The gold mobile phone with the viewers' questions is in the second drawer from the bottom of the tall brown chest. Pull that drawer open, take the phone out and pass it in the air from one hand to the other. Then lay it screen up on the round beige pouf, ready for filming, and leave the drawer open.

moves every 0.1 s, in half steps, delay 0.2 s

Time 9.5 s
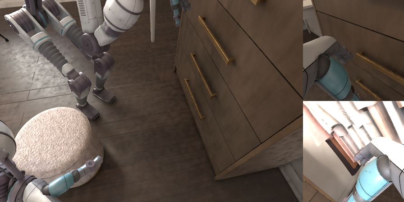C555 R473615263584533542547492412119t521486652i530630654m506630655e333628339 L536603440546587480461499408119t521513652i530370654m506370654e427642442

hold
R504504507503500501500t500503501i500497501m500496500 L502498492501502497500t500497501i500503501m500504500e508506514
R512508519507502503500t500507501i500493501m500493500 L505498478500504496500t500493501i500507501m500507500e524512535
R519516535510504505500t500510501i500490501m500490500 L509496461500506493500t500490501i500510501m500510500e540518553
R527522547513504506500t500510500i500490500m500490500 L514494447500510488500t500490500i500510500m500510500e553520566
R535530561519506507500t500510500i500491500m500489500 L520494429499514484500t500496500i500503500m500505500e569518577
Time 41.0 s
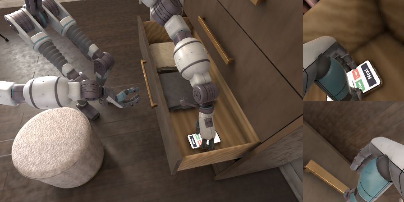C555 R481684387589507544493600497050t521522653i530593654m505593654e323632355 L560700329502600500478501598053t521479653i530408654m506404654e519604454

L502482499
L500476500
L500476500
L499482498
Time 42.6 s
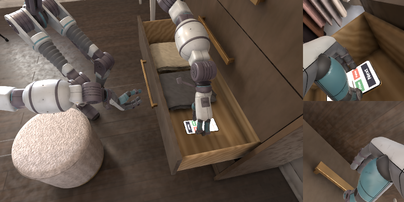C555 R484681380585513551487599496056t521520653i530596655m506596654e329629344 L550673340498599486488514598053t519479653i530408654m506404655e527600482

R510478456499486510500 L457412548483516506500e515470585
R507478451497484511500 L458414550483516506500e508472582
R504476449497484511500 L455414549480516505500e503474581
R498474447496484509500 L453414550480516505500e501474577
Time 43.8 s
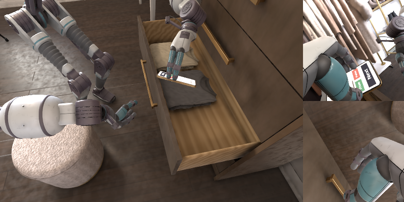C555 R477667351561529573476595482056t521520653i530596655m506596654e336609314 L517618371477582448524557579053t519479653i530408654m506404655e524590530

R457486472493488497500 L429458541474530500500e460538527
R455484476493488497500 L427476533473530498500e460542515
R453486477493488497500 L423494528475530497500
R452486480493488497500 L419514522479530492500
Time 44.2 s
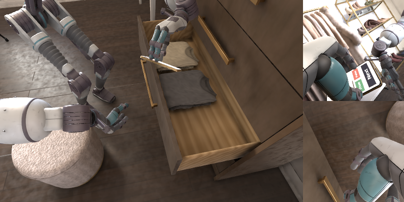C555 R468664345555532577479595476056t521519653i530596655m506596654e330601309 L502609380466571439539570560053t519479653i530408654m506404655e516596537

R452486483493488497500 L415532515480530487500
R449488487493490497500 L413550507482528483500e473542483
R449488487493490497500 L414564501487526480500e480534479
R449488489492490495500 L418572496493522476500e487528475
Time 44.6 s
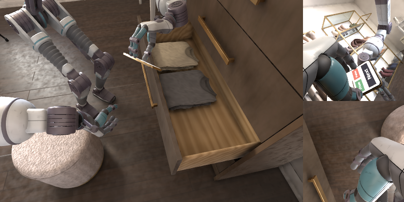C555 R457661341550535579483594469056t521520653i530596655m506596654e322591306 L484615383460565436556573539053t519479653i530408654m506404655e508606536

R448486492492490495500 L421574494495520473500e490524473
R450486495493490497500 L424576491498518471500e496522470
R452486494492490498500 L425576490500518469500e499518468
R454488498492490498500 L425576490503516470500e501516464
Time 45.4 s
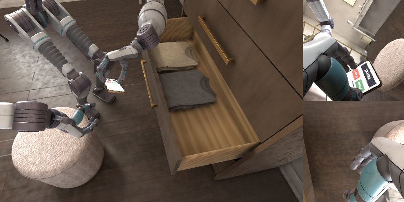C555 R437656339540542581492590457056t521520653i530596655m506596654e310568301 L453647380473578444588544519053t519479653i530408654m506404655e506615524

R477492505496494500500 L438556491509510469500e490526450
R482492504498494501500 L450546491508508474500e489522455
R486494504498496501500 L461536494506506480500
R489496502497496499500 L472524496504504488500
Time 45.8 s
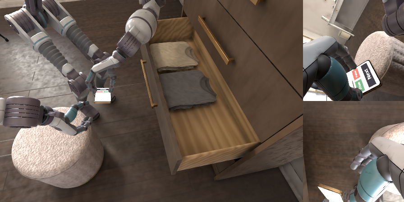C555 R431654340536545582495588454056t521519653i530596655m506596654e308557299 L438662377491586450597518514053t519479653i530408654m506404655e504621511

R493496500 L483514499502502492500
L493506500
hold
hold
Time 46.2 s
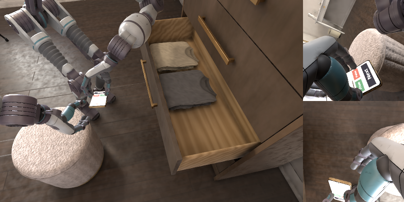C555 R429653341535546582496588452056t521520653i530596655m506596654e308553298 L434666377496588452599511512053t519479653i530408654m506404655e502624507

R507508507t500502501i500497500m500498500
R515514517502500499500t500505501i500494500m500495500
R523520526503500498500t500505500i500494499
R526522531503500498500t500505500i500494500m500495500
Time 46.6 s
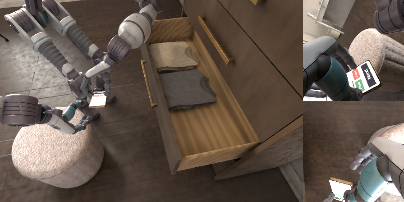C555 R430654342535546582496588453054t521520653i530594655m506595654e308555298 L434666377496588452599511512053t519479653i530408654m506404655e502624507

R525524536t500505500i500495500m500495500
R520522540i500495500m500495500
R514516534t500504500i500494500m500495500
R509510523t500505500i500495500m500495500
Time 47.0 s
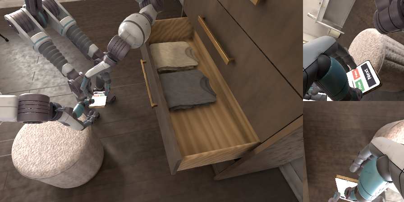C555 R436659349535543583497589455040t521527653i530587655m506588654e309569302 L434666377496588452599511512053t519479653i530408654m506404655e502624507

R505506511t500505500i500495500m500495500
Rt500505500i500494500m500495500
R500500500t500505500i500495500m500495500
Rt500505500i500494500m500495500
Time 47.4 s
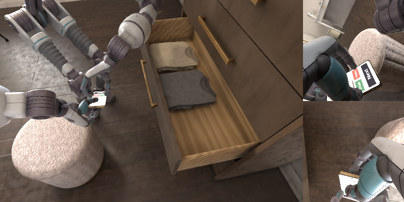C555 R437661353535544583497589454028t521532654i530580655m506582654e310576305 L434666377496588452599511512053t519479653i530408654m506404655e502624507

Rt500506500i500494500m500495500
Rt500506500i500494500m500495500
Rt500506500i500500499m500495500
Rt500506500m500495500
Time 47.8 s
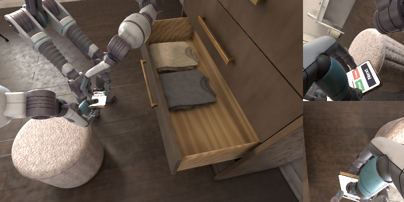C555 R437661353535544583497589454013t522540654i530573655m506575655e310576305 L434666377496588452599511512053t519479653i530408654m506404655e502624507

Rt500506500m499500500
Rt500506499m500501499
Rt500503499i500499500m500497499
Rt501508497i500494499m500493498
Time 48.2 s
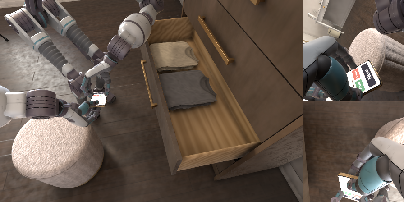C555 R437661353535544583497589454008t522545654i530574654m506574655e310576305 L434666377496588452599511512053t519479653i530408654m506404655e502624507

Rt501515495i500490497m500490497 L498500501t504466492m500512497
Rt502517493i500490496m501491496 Lt503477496i500511498m500505498
Rt502518493m501491496 Lt502500500i500493501m500493500
Lt502516500i500481500m500485500
Lt501521500i500479500m500483500
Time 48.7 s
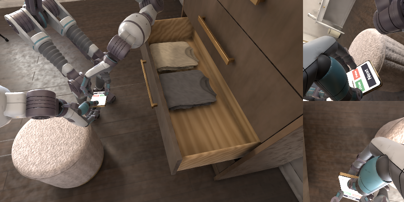C555 R437661353535544583497589454004t522547653i530571653m506572655e310576305 L434666377496588452599511512053t520479653i530407654m506403654e502624507

Lt500517500i500486500m500490500
Lt500506500i500496500
hold
hold
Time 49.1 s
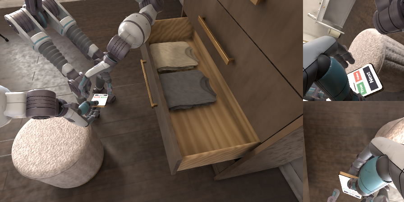C555 R437661353535544583497589454004t522547653i530571653m506572654e310576305 L434666377496588452599511512089t521496653i530387655m506387654e502624507

hold
hold
L500498500
L501496502
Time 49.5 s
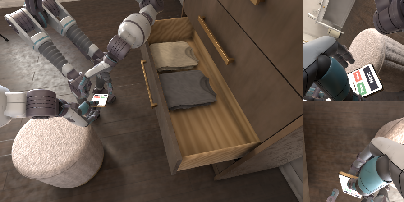C555 R437661353535544583497589454004t522547653i530571653m506572654e310576305 L434666377496588452599511512090t521497653i530387655m506387655e502624507

L501488506
L500478512
L501464521
R499500498 L504454526
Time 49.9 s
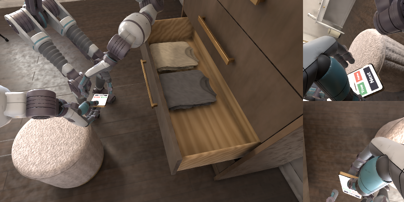C555 R437661353535544583497589454004t522547653i530571653m506572654e310576305 L434664378496588452599511512090t521497653i530387655m506387655e502623508

R493502493500496500500 L501450525
R488506484498492501500 L500456523
R480512472497486502500 L501468516
R474514462498480504500 L502480511
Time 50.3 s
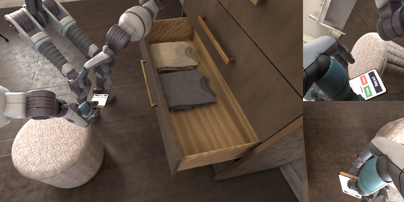C555 R436661352533544583498589454004t522547653i530571653m506572654e310575304 L434654383496588452599511512090t521497653i530387655m506387655e505620512

R468518452496476505500 L500490504
R465520447496472505500
R463524443494468506500 L500500500
R462524439491466505500
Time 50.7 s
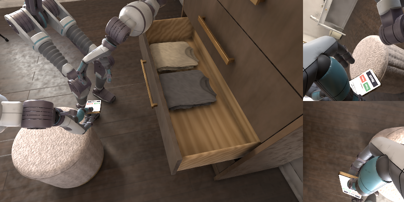C555 R431664345522547585502587451004t522547653i530571653m506572654e311572302 L435651385496588452599511512090t521497653i530387655m506387655e506619513

R462524439491466505500
R462524441491466505500
R463526443491468505500
R463526443491468505500
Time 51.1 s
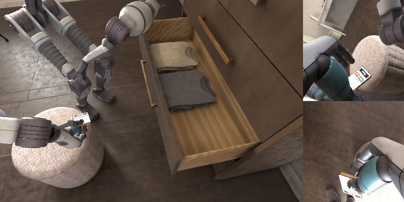C555 R420671330496552585513585448004t522547653i530571653m506572654e313571301 L434651385496588452599511512090t521497653i530387655m506387655e506619513

R464524449493470507500
R467520457493474507500
R472518466493478504500
R478514471495482503500
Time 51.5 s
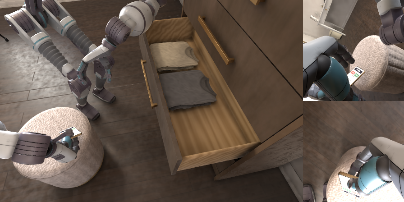C555 R412676320477556580520583448004t522547653i530571653m506572654e315573300 L434651385496588452599511512090t521497653i530387655m506387655e506619513

R486510481495488503500
R492506486497492502500
Re504494495
R499500498
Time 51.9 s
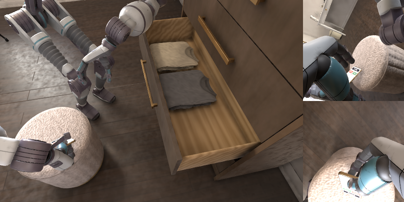C555 R407679313465559573526581447004t522547653i530571653m506572654e316573300 L435651385496588452599511512090t521497653i530387655m506387655e506619513

hold
hold
R499512503500498500500t501516494i499493498m500492497
R499528503500496500500t501514496i499495499m500493498
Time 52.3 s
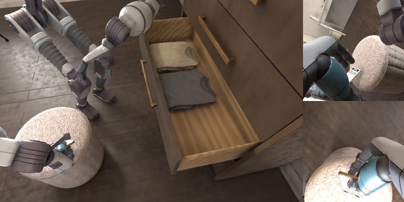C555 R406680312464559572526581447004t522547653i530571653m506572654e317572299 L434651385496588452599511512090t521497653i530387655m506387655e506619513

R502544499501496502500t501512496i499496499
R506550491501496502500t501511497i500496499
R510554487t501510497m501494497
R515554482t500509497
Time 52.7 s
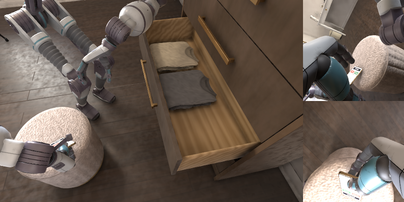C555 R406685312462559572527581448004t522547653i529572654m506572655e318577301 L434651385496588452599511512090t521497653i530387655m506387655e506619513

R510550482497500499500t500508497
R508546483t499507498
R506542487t499506498
R507540489
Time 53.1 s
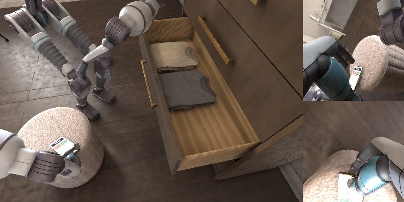C555 R409698308461558571528581449004t523548652i530574655m506572655e324589304 L435651385496588452599511512090t521497653i530387655m506387655e506619513

R504532491
R502524492t499505499i500493498m500494497
R501512494
hold
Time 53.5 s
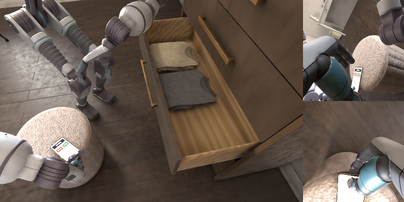C555 R410706306461558572527582449005t522548652i530575655m506573656e327594306 L435651385496588452599511512090t521497653i530387655m506387655e506619513

Rt500505499
hold
Rt500504499i499495498m500494497
R500496500t500501499i500498499m500498499
R500490500t500499500i500501500m500501500
hold
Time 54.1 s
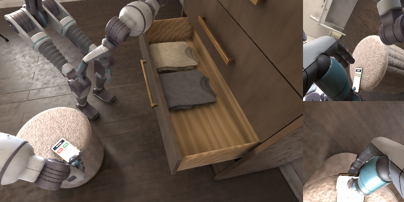C555 R410706306461558571528581449007t522547653i530575655m506574656e327594306 L434651385496588452599511512090t521497653i530387655m506387655e506619513

R501496497
R505498490t500498500i500501500m500500499
R511498479t500496500i500503500m500502499
R513498475t500491500i500506499m500506498
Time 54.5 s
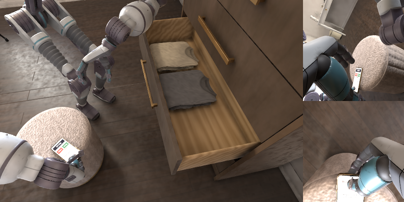C555 R410705306461559571528581448010t522546653i530577655m506576657e327593305 L434651385496588452599511512090t521497653i530387655m506387655e506619513

R512496478499496498500t500488500i500508499m501508497
R510494489495490496500t500488501i500509500m501510498
R508490502491486494500t500489501i500509500m501512498
R507488507490480492500t500489500i500510500m500513498
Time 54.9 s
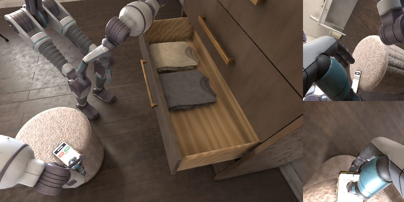C555 R412705301461560570530580448029t521536653i530584655m506585654e329594305 L434651385496588452599511512090t521497653i530387655m506387655e506619513

R505486509488476488500t500492500i500509499m500508499
R505484511485474488500m499500501
R506484513485472488500m499496502
R506484513487470487500t500499500m500495501
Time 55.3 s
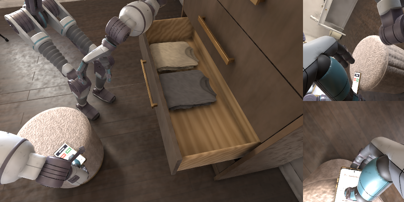C555 R413703302456566560541575448052t521524653i530596655m506598653e327592304 L435651385496588452599511512090t521497653i530387655m506387655e506619513

R503484512487472487500i500497501m500495501
R499486517488476488500i500496501m500496500
R491488520489478490500i500496500
R471492525494486494500
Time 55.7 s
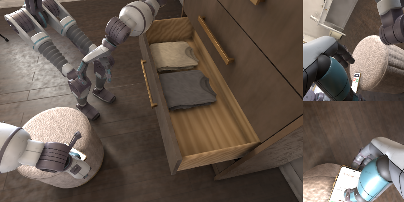C555 R414699304451578540561563451052t521523653i530597655m506594655e323586303 L434651385496588452599511512090t521497653i530387655m506387655e506619513

R453496534m500498499e468458494
R444500539
R442500540
R442500540
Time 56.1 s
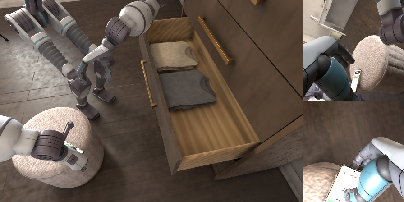C555 R407698310451581533567559455050t521522653i530594654m506593655e316578302 L434651385496588452599511512090t521497653i530387655m506387655e506619513

R443500537
R443500537m500500499
R446500538
R453500534
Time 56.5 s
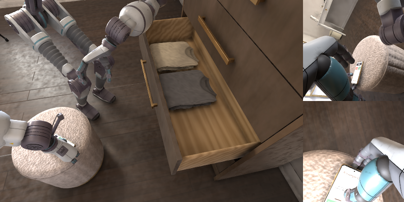C555 R395698318451581533567559454050t521522653i530594654m506593654e310570302 L434651385496588452599511512090t521497653i530387655m506387655e506619513

R460500527
R474500518m500500501
R485500509
R491500505
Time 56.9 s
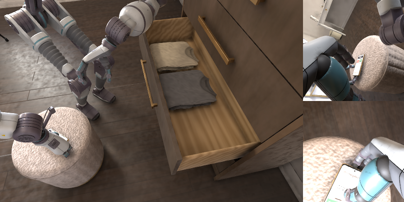C555 R385698325451581533567559454051t521522653i530594654m506593654e307564302 L434651385496588452599511512090t521497653i530387655m506387655e506619513

hold
hold
hold
R510490494
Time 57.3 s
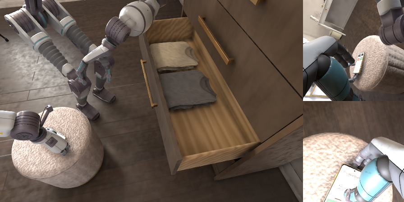C555 R384698326451581533567559454051t521522653i530594654m506594655e307563302 L434651385496588452599511512090t521497653i530387655m506387655e506619513

R520478487m500499499
R530464479i500499501
R535452474502500503500
R540438470504500507500
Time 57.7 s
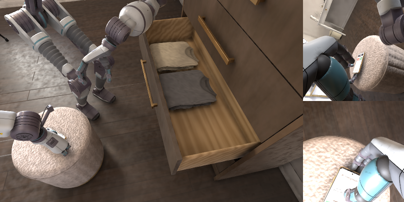C555 R388694323451581533567559455051t521522653i530594655m506593654e308562301 L434651385496588452599511512090t521497653i530387655m506387655e506619513

R540430473505500509500i500500499m500501500
R535436476505500509500
R526448482505500509500
R519466488
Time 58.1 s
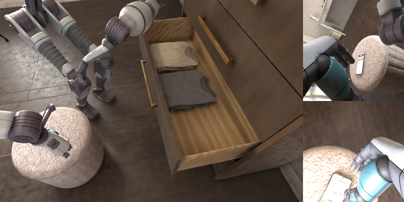C555 R395680318447577536563564456051t521522653i530593654m506594654e311559298 L434651385496588452599511512090t521497653i530387655m506387655e506619513

R514478492502500503500
hold
hold
R500500500
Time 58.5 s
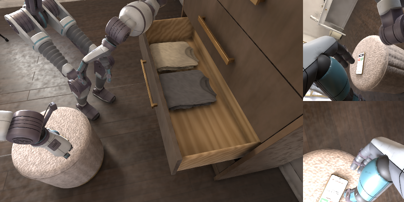C555 R399675316445575537562566458051t521522653i530593654m506594654e312560297 L434651385496588452599511512090t521497653i530387655m506387655e506619513

hold
hold
hold
hold
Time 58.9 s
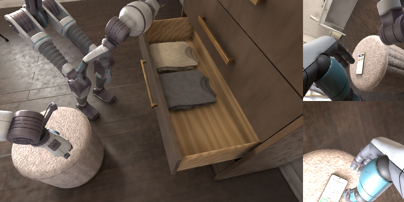C555 R398675316445575537561567458051t521522653i530593654m506594654e312560297 L435651385496588452599511512090t521497653i530387655m506387655e506619513

hold
hold
hold
hold
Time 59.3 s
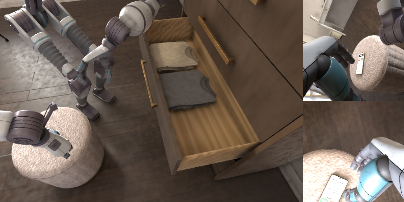C555 R398675316445575537561567458051t521522653i530593654m506594654e312560297 L435651385496588452599511512090t521497653i530387655m506387655e506619513

done
